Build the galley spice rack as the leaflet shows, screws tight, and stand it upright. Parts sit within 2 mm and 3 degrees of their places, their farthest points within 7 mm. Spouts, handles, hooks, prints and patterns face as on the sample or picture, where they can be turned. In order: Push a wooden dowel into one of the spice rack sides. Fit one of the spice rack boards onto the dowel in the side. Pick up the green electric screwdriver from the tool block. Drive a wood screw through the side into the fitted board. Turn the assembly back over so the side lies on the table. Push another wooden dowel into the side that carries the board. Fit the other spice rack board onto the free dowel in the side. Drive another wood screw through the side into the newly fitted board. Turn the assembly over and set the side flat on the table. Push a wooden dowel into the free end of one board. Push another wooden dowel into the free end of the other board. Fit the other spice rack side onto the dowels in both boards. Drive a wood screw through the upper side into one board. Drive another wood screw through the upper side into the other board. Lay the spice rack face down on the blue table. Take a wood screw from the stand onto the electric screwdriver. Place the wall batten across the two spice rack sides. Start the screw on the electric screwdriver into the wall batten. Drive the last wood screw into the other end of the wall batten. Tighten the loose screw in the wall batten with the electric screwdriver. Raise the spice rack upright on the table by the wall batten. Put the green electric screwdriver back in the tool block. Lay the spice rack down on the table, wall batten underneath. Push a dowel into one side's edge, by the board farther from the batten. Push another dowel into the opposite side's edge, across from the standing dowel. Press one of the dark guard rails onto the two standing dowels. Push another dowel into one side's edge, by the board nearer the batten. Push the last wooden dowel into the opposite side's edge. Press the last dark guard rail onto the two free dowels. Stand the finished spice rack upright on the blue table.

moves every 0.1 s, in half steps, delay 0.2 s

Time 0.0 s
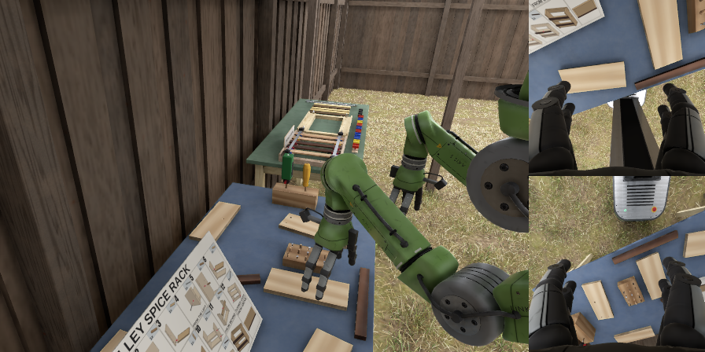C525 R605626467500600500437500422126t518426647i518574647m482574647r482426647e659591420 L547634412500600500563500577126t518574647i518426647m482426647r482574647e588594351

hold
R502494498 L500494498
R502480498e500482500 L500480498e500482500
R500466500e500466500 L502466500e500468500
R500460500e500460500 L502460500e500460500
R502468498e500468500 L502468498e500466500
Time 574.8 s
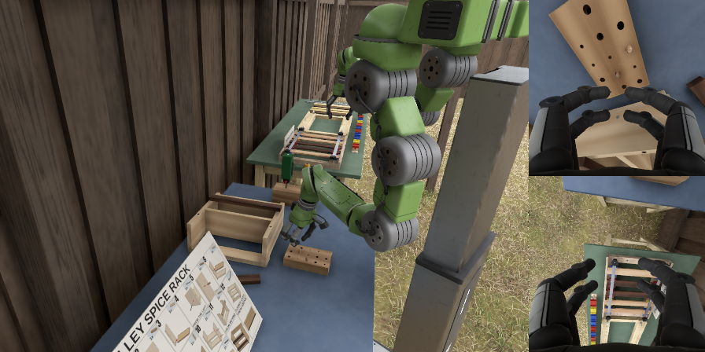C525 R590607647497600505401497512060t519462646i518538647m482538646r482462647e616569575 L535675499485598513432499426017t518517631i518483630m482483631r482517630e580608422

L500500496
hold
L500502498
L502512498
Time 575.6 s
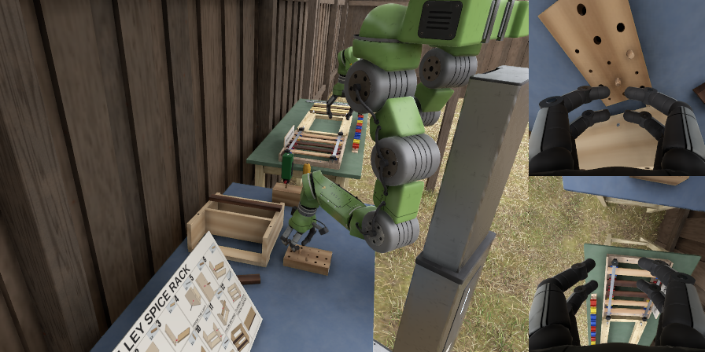C525 R590607647497600505401497512060t519462646i518538647m482538646r482462647e616569575 L536679498485598514432500426017t518517631i518483630m482483631r482517630e580609421

L500516498
hold
hold
hold
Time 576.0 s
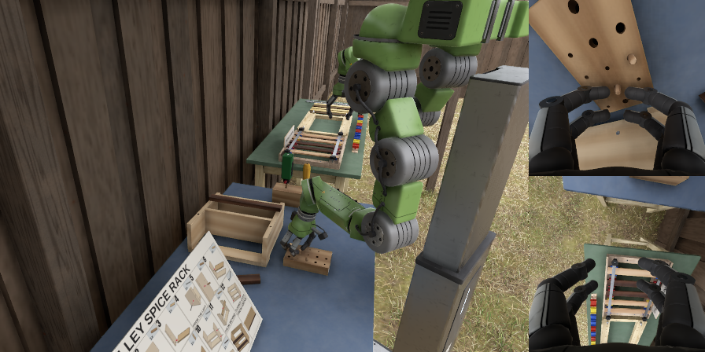C525 R590607647497600505401497512060t519462646i518538647m482538646r482462647e616569575 L536684498485598514432500426017t518517631i518483630m482483631r482517630e580609422

Lt500494500i500505500m500505500r500495500
hold
Lm500505500r500495500
Lt500496500i500505500m500505500r500495500
Li500505500m500505500r500495500
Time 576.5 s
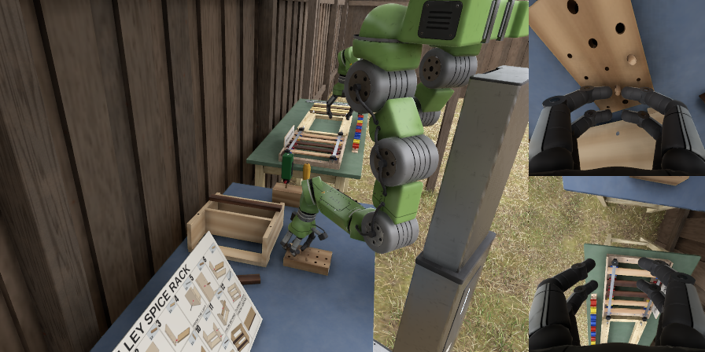C525 R590607647497600505401497512060t519462646i518538647m482538646r482462647e616569575 L536683498485598514432500426010t518513631i518486631m482486631r482514631e580609422

Lt500497500i500505500m500505500r500495500
Lt500502499i500499500m500505500r500495500
Lm500504500r500495500
Lt500498498i500504497m500503498r500498498
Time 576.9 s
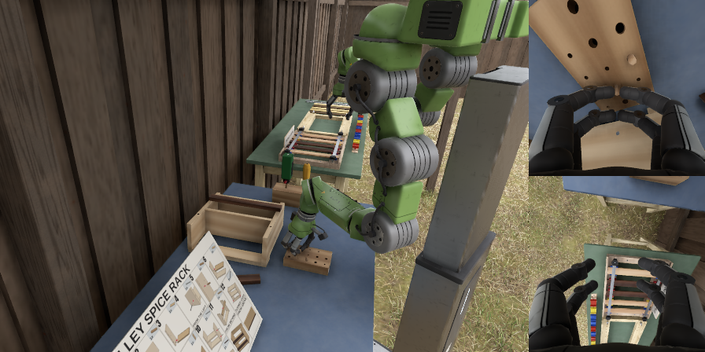C525 R590607647497600505401497512060t519462646i518538647m482538646r482462647e616569575 L536683498485598514432500426004t518510632i518490631m482492631r482508631e580609422

Lt500494497i500508496m500505495r500495496
hold
Li500507497m500505497
hold
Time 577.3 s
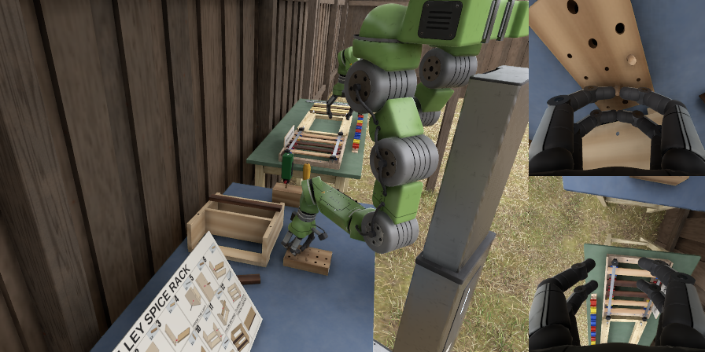C525 R590607647497600505401497512060t519462646i518538647m482538646r482462647e616569575 L536683498485598514432500426003t518510630i518491630m482494630r482507630e580609422

L502496498
L502492498502502500500
L500488498
L500486498
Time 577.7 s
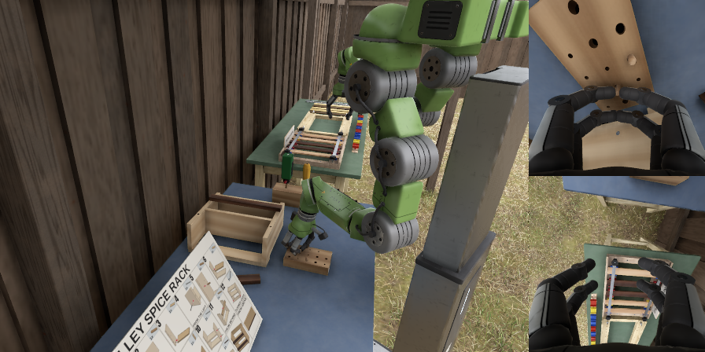C525 R590607647497600505401497512060t519462646i518538647m482538646r482462647e616569575 L536683498485598514432500426003t518510630i518491630m482494630r482506629e580609422

L500484498
L500482498
L500482498
L500484498
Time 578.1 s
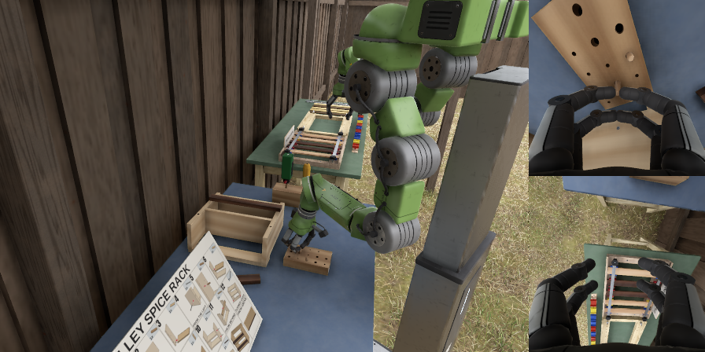C525 R590607647497600505401497512060t519462646i518538647m482538646r482462647e616569575 L536680498485598515432501427003t518510630i518491630m482494630r482506629e581609421

L500490498
hold
L502500498
hold
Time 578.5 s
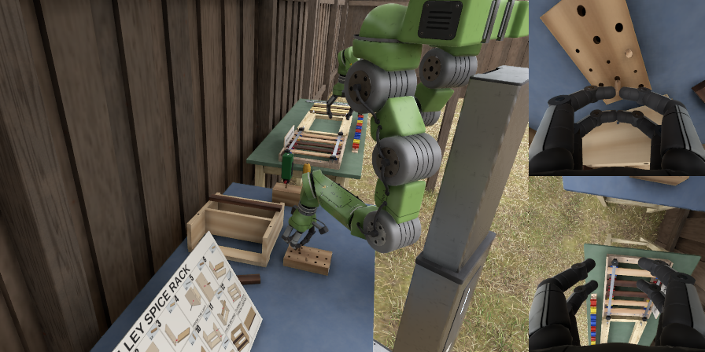C525 R590607647497600505401497512060t519462646i518538647m482538646r482462647e616569575 L536677498485598515432501427003t518510630i518491630m482494630r482506629e581608421

L500496498
L500480498498498500500
L498460500498496502500
L487444511494490504500t500496498i500506497m500504498r500496498
L474434524488482507500e468510549
L453426540483474511500r500497498e454516584
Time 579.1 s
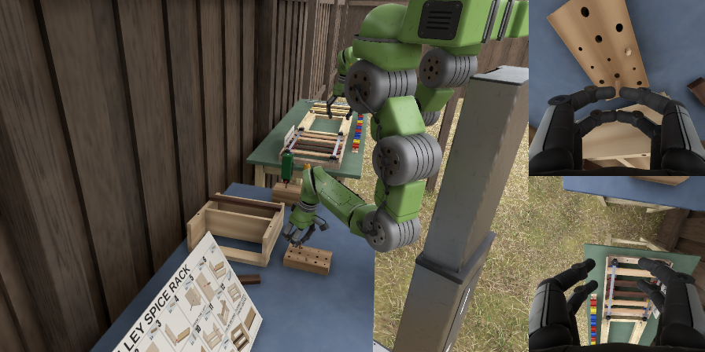C525 R590607647497600505401497512060t519462646i518538647m482538646r482462647e616569575 L536673498484598514433499426003t518510630i518491630m482494630r482506629e580608421

L436422551481472513500
L418424560483472513500
L406436559485472511500
L396456550489472509500
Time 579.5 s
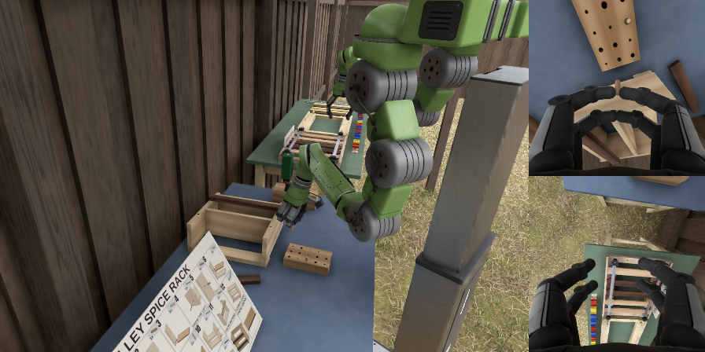C525 R590607647497600505401497512060t519462646i518538647m482538646r482462647e616569575 L528661504477597503444489418003t518510630i518491630m482494630r482507629e572610436

L387474541492472507500
L378486527498474506500
L373492516502476504500
L370498506508478501500
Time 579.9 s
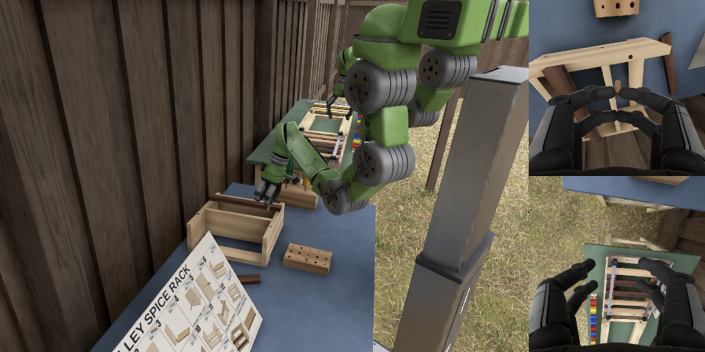C525 R590607647497600505401497512060t519462646i518538647m482538646r482462647e616569575 L508649516472595487463477410003t518510630i518491630m482494630r482507629e560607460

L372500500512480501500
L373500496512480501500
L377502495512480501500
L385504497512482501500
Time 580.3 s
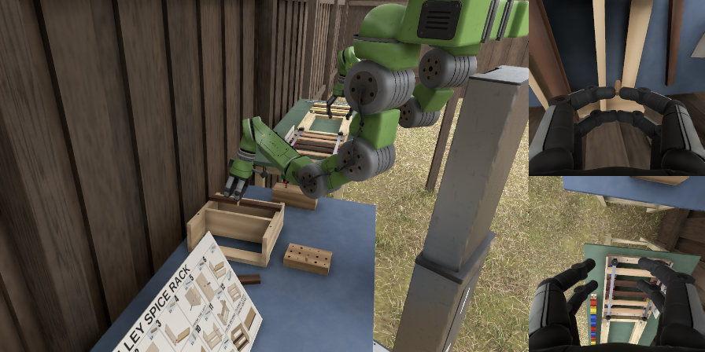C525 R590607647497600505401497512060t519462646i518538647m482538646r482462647e617570575 L478648520474595485481479404003t518510630i518491630m482494630r482507629e544602472

L399508496512482501500
L417512494512482501500
L435518495512484501500
L464524497510488501500
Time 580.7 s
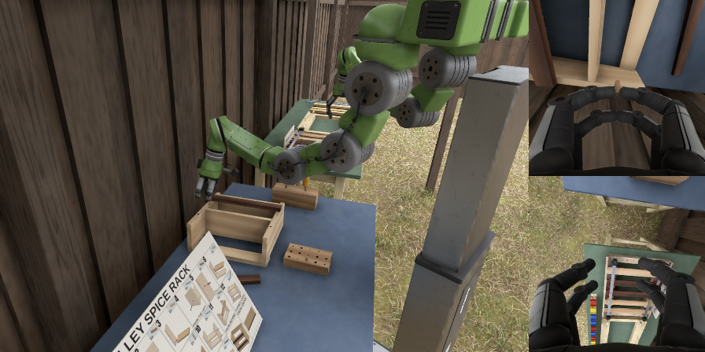C525 R590607647497600505401497512060t519462646i518538647m482538646r482462647e617570575 L453649519477596488496487401003t518510630i518491630m482494630r482507629e528594478

L486526497506494502500
L500520498
hold
hold
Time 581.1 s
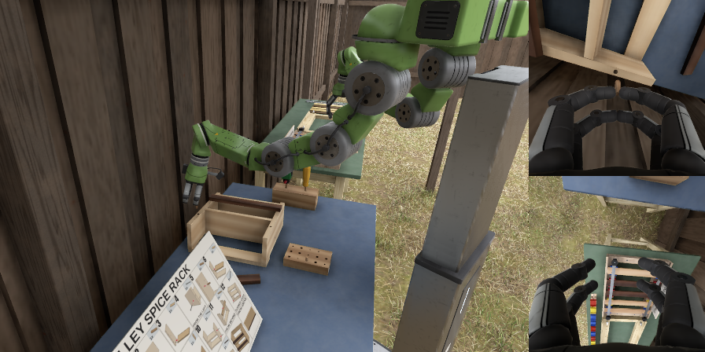C525 R590607647497600505401497512060t519462646i518538647m482538646r482462647e617570575 L444653519478597492505493400003t518510630i518491630m482494630r482507629e521590479

hold
L502508498
L502514500
L504516500
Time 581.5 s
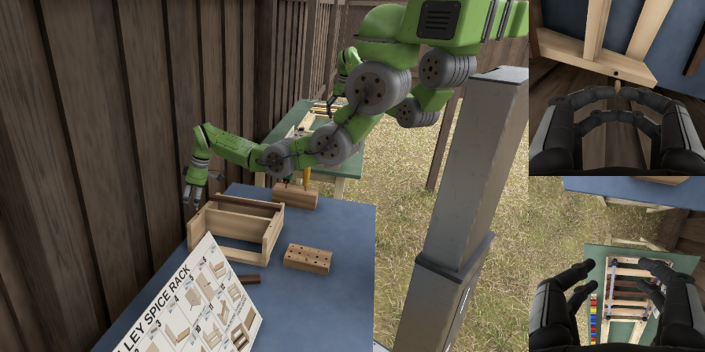C525 R590607647497600505401497512060t519462646i518538647m482538646r482462647e617569575 L444654519477597492505493400003t518510630i518491630m482494630r482507629e521591479

L504514500
hold
L502502498
hold
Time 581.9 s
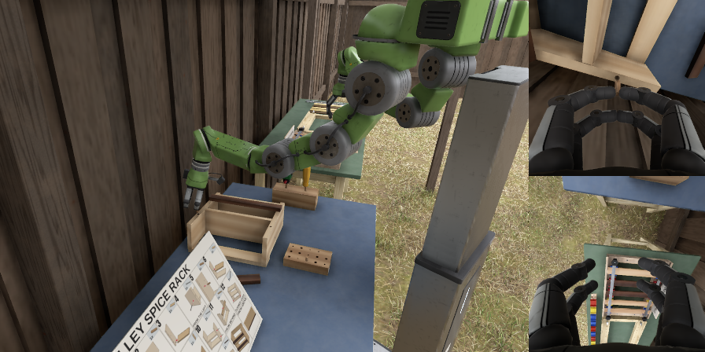C525 R590607647497600505401497512060t519462646i518538647m482538646r482462647e617569575 L444657520477597492505493400003t518510630i518491630m482494630r482507629e521591479

hold
L500498498
hold
L502498498
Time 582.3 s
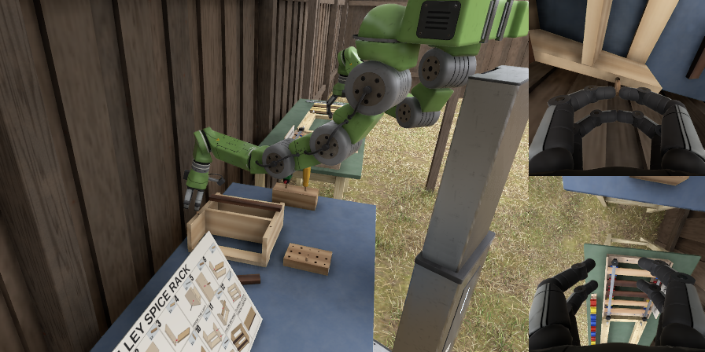C525 R590607647497600505401497512060t519462646i518538647m482538646r482462647e617569575 L445658520477597492505493400003t518510630i518491630m482494630r482507629e521591479

L504500498
L504502498500498500500
L504506498
L502506498
L502506498
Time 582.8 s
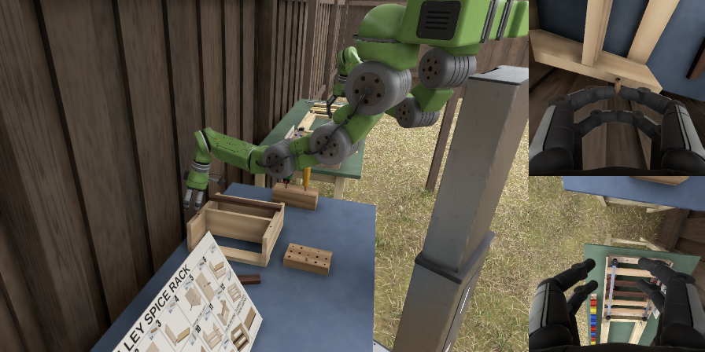C525 R590607647497600505401497512060t519462646i518538647m482538646r482462647e617569575 L445658520477597492505493400003t518510630i518491630m482494630r482507629e522591479

L502504498
hold
hold
hold
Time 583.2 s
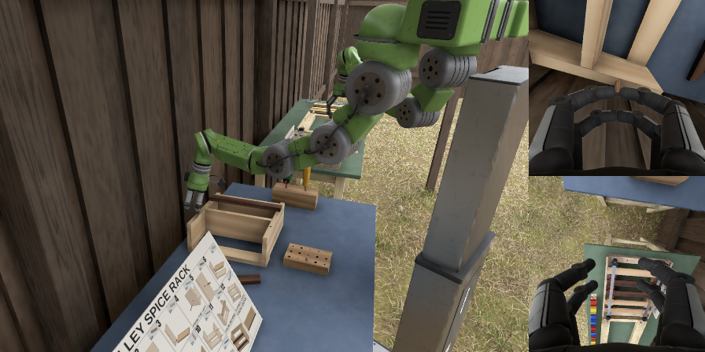C525 R590607647497600505401497512060t519462646i518538647m482538646r482462647e617569575 L445660520477597492505493400003t518510630i518491630m482494630r482507629e521592479

Lt500498499i500503499m500502499r500498499
L502500498t500499500i500501500m500501500r500499500
Lt500501500i500499500m500499500r500501500
Lt500502500i500498500m500498500r500502500
L502498498t500502500i500497500m500497500r500503500
L502496498t500503500i500497500m500497500r500503500
L502488498t500505500i500495500m500493500r500506500
L502482498500502500500t500503500m500493500
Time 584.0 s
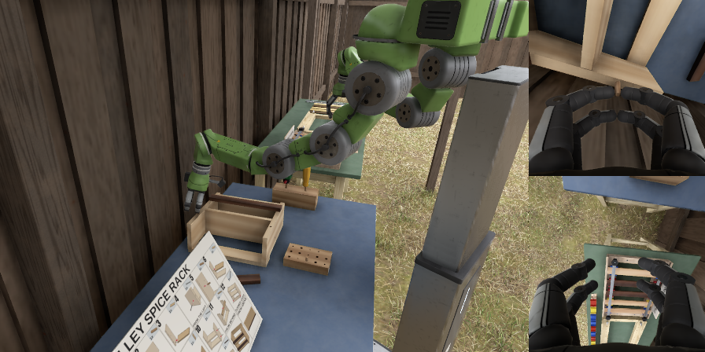C525 R590607647497600505401497512060t519462646i518538647m482538646r482462647e617569575 L445660520477597492505493400008t518512631i518489631m482492630r482509630e522592479

L504478498r500504501
L504478498502502500500i500499500
L502484500
Lr500501500
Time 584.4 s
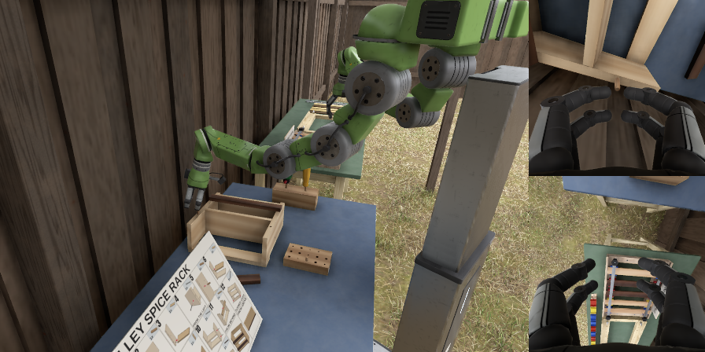C525 R590607647497600505401497512060t519462646i518538647m482538646r482462647e617569575 L446657520477597492504493400015t518516631i518484631m482485630r482514630e522592479

hold
hold
Lt500495500i500505500m500505500r500495500
L502498496r500495500
L502500496t500495500i500505500r500495500
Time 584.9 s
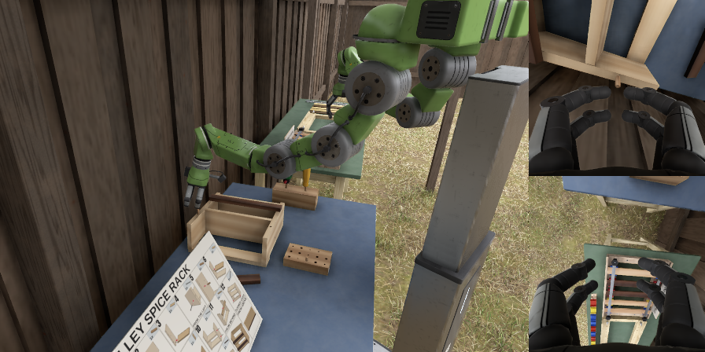C525 R590607647497600505401497512060t519462646i518538647m482538646r482462647e617569575 L445655520477597493504494400015t518516631i518484631m482485630r482515630e522592478

Lt500496500i500505500m500505500r500495500
L502504496t500497500i500505500m500505500r500495500
L502506498t500497500i500505500r500495500
L502514496t500496500i500505500m500505500r500496500
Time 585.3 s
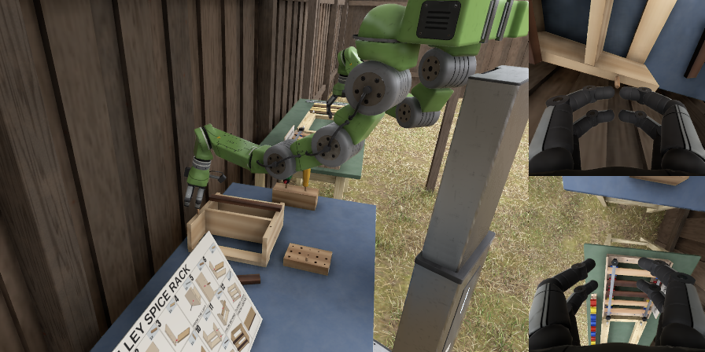C525 R590607647497600505401497512060t519462646i518538647m482538646r482462647e617569575 L446656520477597493504494400005t518511631i518489631m482489630r482511631e522592478

L500522496t500498500i500501500m500501500r500499500
L500530496t500494496i500510494m500510494r500490494
L500534496500500500500t500496497i500507496m500507496r500492495
L500538496t500497499i500505498m500505497r500494497
